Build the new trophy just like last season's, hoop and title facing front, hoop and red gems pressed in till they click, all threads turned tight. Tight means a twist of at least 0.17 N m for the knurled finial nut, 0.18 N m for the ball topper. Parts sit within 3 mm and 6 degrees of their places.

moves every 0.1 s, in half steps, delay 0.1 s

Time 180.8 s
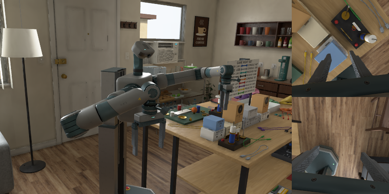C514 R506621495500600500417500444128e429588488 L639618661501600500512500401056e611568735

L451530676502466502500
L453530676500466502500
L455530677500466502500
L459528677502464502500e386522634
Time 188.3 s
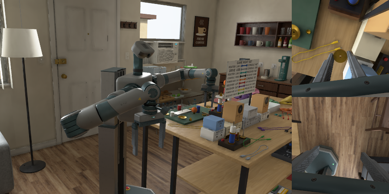C514 R506621495500600499417500444128e429588488 L629630706500600501592501460041e585577776

L544486327
L546486328
L548486328
L548486328498502498500e574482340
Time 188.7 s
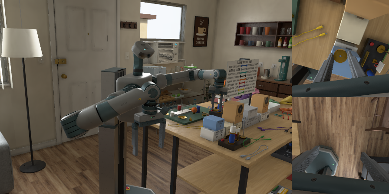C514 R506621495500600499417500444128e429588487 L635628682499600501591501459041e602574754

L550486329e563480335
L549486332
L544488346
L538490365
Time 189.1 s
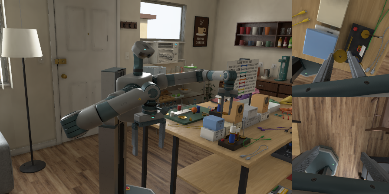C514 R506621495500600499417500444128e429588488 L644625651499600501591501458041e613571728

L529492398498502498500
L522494431
L514494464
L505496485
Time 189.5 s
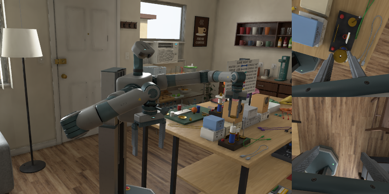C514 R506621495500600500417500444128e429588488 L649624633499600501591501458041e617570709

hold
hold
hold
hold
hold
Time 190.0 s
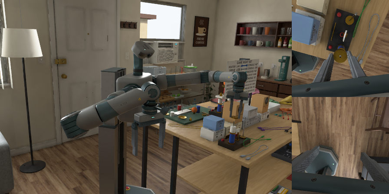C514 R506621495500600500417500444128e429588488 L651624629500600500591500458041e617569706

L499500506
hold
hold
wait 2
L493502492
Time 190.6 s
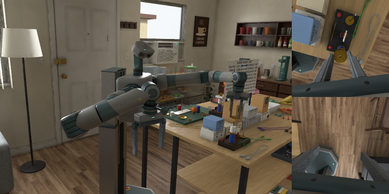C514 R506621495500600500417500444128e429588488 L651624630500600500591500458041e617570707

L488506481
L485512472
L485518472
L490522481
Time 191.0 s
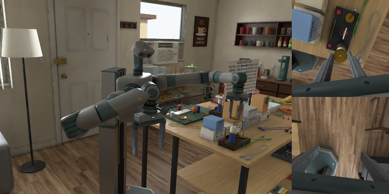C514 R506621495500600500417500444128e429588488 L649626626500600500591500458041e617570705

L494524491
L496526497
L498530502498506500500
L498528502500538500500
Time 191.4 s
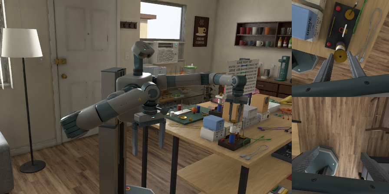C514 R506621495500600500417500444128e429588488 L648629624500600500591500458041e618572703

L498524502500570500500
L498520502500566500500
L498520502
L499520504
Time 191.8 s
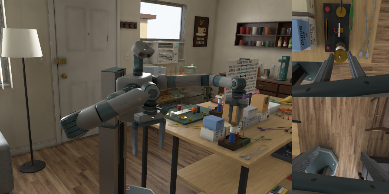C514 R506621495500600500417500444128e429588488 L648634624500600500574500433041e618575703

L499518504500506500500
L499512504
hold
hold
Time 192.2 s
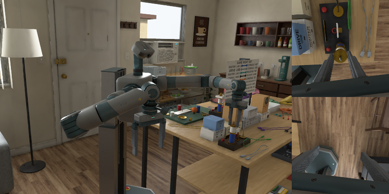C514 R506621495500600500417500444128e429588488 L648637624500600500571500430041e618577703

hold
L498500502500500500515
hold
hold
hold
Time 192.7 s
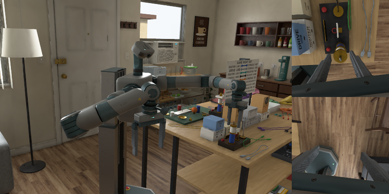C514 R506621495500600500417500444128e429588488 L648637624500600500571500429056e618577703

L499492504
L499480504
L496458509
L494432521
L483430554
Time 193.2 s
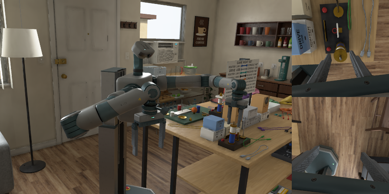C514 R506621495500600500417500444128e429588488 L648635624500600500571500429056e618576703

L472448596500498500500
L460474635500496500492e478488634
L455494658
L451504666500496502500
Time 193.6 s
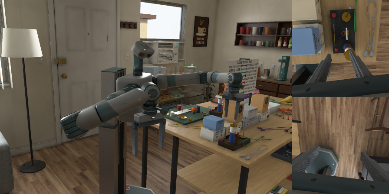C514 R506621495500600500417500444128e429588488 L645626636501600500571500430047e616571716

L449508667500496502500
L449510665
L451512668
L454512670502496502500
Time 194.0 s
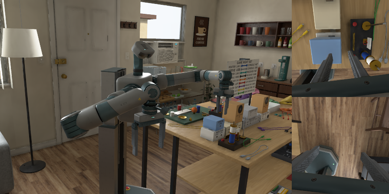C514 R506621495500600500417500444128e429589488 L637627662501600500573499432048e609573742

L458510671e412512639
L464510672502496502500
L468510671
L472512672500496500500
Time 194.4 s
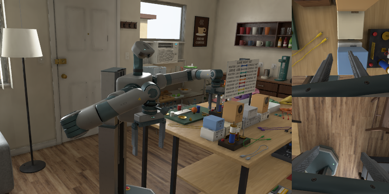C514 R506621495500600500417500444128e429588488 L631629689500600500574500433048e595576765

L479510671500496500500
L485510672502496500500
L491510672502496500500
L497510671502496500500
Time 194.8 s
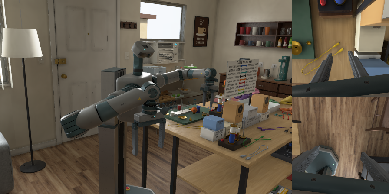C514 R506621495500600500417500444128e429588488 L627631716500600499575499434048e577579783

L501510672502496500500
L505510673502496500500
L509510673502496500500
L509510673502496500500
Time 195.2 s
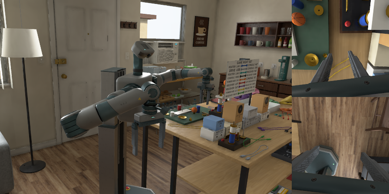C514 R506621495500600500417500444128e429588488 L628632743500600499577500436048e561581793

L509510671
L511508672502496498500
L511508672502496498500
L510516670502496498500
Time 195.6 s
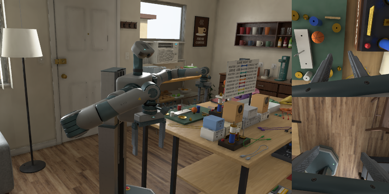C514 R506621496500600500417500444128e429588488 L630634771499600499578500437048e551582798

L510528666502496498500
L510548641
L505572601
L503580562
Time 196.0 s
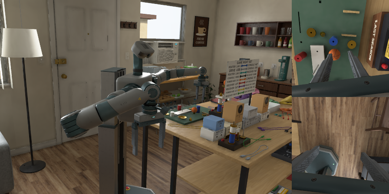C514 R506620496500600500417500444128e429588488 L631638797499600499579500439048e548582799

L500570529
L500546510
L499524504
hold
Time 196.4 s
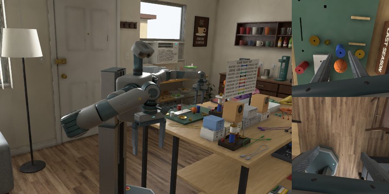C514 R506620496500600499417500444128e429588487 L632650805499600500579500439048e547583800

L498502500
hold
hold
hold
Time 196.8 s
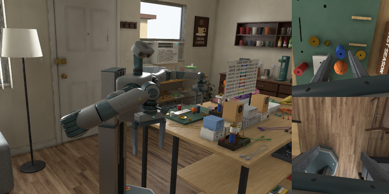C514 R506620496500600499417500444128e429588487 L632651805500600500579500439048e547583800

hold
hold
L499498496
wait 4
L498508500
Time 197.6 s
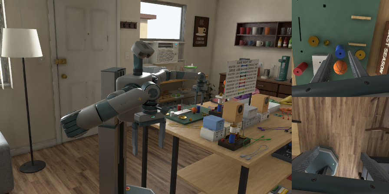C514 R506620496500600499417500444128e429588487 L632651804500600500579500439048e547583800

L498520502
L498540502
L498550502
L498546500
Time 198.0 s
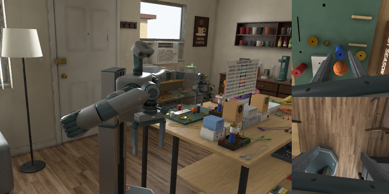C514 R506620496500600499417500444128e429588487 L632654804500600500579500439048e547583800

L498534500
hold
hold
hold
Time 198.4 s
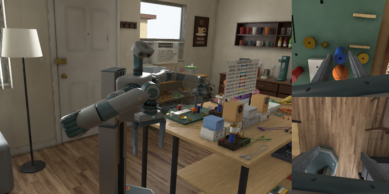C514 R506620496500600499417500444128e429588487 L632660804500600500579500439048e548584799

L498500500500500500478
hold
hold
hold
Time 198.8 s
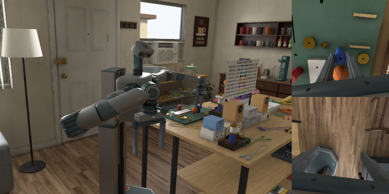C514 R506620496500600499417500444128e429588487 L632661804500600500579500439033e548584799

L498498502
hold
L498498502500500500490
hold
L498498500
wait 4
L498486500
L498468500
L498436498
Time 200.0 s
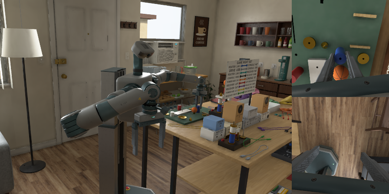C514 R506620496500600499417500444128e429588487 L632660804500600500579500439033e548584799

L497408493
L497378475
L494364452
L491372414
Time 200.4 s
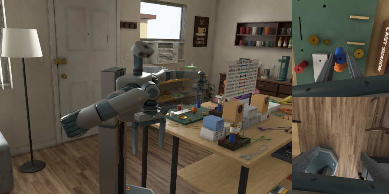C514 R506620496500600499417500444128e429588487 L632646802500600500579500439033e547583800

L488394383
L487426356
L484452339
L484470329
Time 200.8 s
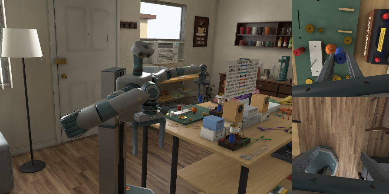C514 R506620496500600499417500444128e429588487 L631630784501600501579500439033e549581799

L483478325498502502500
L483482325
Re500500498 L483482325e568496467
L486484323
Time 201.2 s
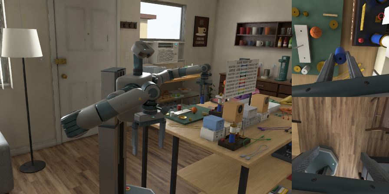C514 R506621496500600499417500444128e429588487 L629626757500600501579500439033e556582796

L492482325498502502500
L500482324
L512482327
L525482330498502500500e618488406
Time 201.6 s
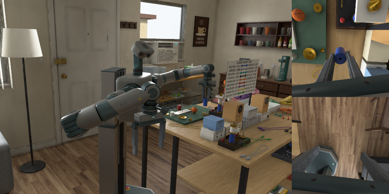C514 R506621495500600499417500444128e429588487 L628624733500600501579500438033e569581788

L539482332
L554480338e614470385
L567478342498502500500e608460375
L582480350e596450373
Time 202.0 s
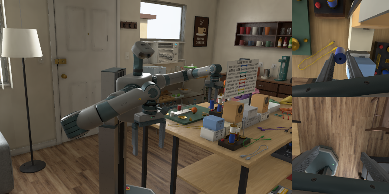C514 R506621495500600499417500444128e429589487 L634621706500600500578501437033e588579773

L593480358e587452367
L605480367e581458357
L614480375501502496500
L619482380
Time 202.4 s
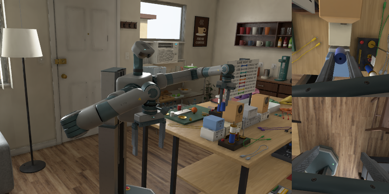C514 R506621495500600499417500444128e429588488 L651618680498600500578501437033e604571751

L620482384
L612484395
L597486408
L573490432499502496500
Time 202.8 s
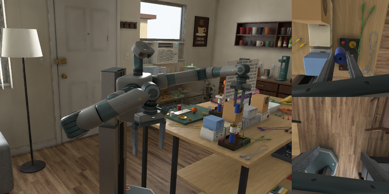C514 R506621495500600499417500444128e429588488 L669615661498600501577502436033e614567725

L550492455
L529496477
hold
hold
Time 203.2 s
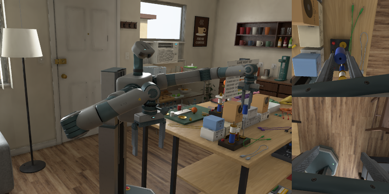C514 R506621495500600500417500444128e429589488 L677614653500600500577500436033e616565710

hold
L499498504
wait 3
L499498506
L498498508
hold
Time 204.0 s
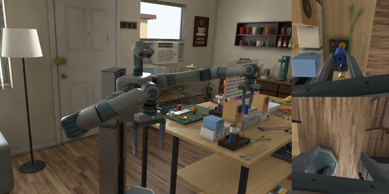C514 R506621495500600500417500444128e429589488 L678614653500600500577500436033e616565709

hold
hold
hold
L496504491
L494508478
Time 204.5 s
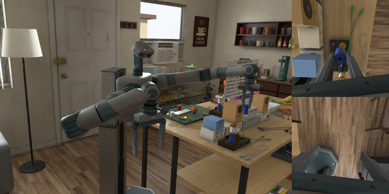C514 R506621495500600500417500444128e429589488 L678614654500600500577500436033e616565710

L492514472
L492518472
L493522482
L496526491
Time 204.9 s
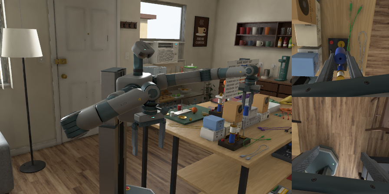C514 R506621495500600500417500444128e429589488 L677616650500600500577500436033e617566707

L498528498
L498530502500506500500
L498526502500538500500
L498524502500570500500
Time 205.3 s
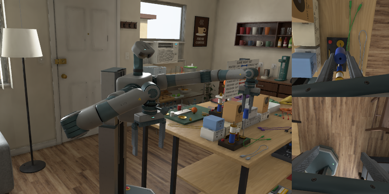C514 R506621495500600500417500444128e429589488 L677621648500600500576500435033e617569707

L499528504500566500500
L499540504
L499560504
L498580502
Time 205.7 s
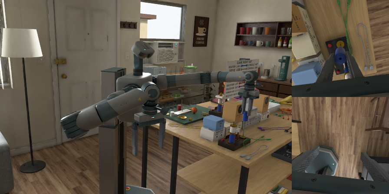C514 R506621495500600500417500444128e429589488 L677626648500600500553500415033e617572708

L497596504
L500600502
L499602504
L498596502
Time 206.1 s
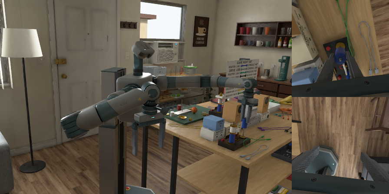C514 R506621495500600500417500444128e429589488 L677640648500600501551500414033e618579709

L497580504
L497558504
L497532504
hold
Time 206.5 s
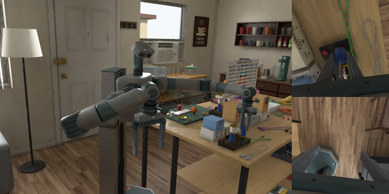C514 R506621495500600500417500444128e429589488 L677654648500600500551500414033e618587710

hold
hold
L498500502500500502515
hold
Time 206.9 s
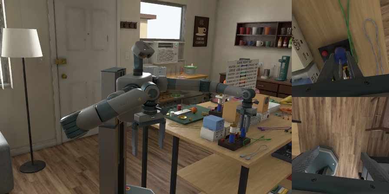C514 R506621495500600500417500444128e429589488 L677655648500600500551500414033e618587710

hold
L500498502
L500490502
L500478502
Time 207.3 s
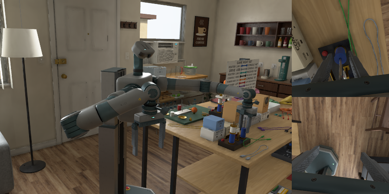C514 R506621495500600500417500444128e429589488 L677655648499600500551501414048e618588709

L500452502
L498420502
L495386505
L489358512
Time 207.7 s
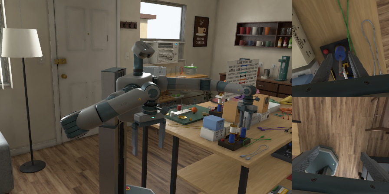C514 R506621495500600500417500444128e429589488 L677647648500600500551500414048e618585709

L471350531500498500500
L447362558500494500500
L420398588500488500508e475448611
L399444612500482500500e464476644
